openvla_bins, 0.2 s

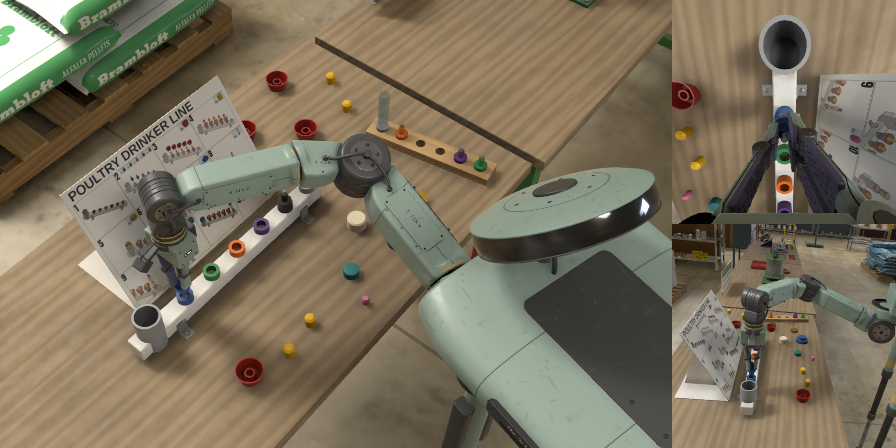R -298 104 1690, 0 61 79, -77 -51 39, 11. Base. Camera 1528, 0 -61 -79

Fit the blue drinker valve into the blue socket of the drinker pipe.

128 130 130 128 128 128 13 128 128 128
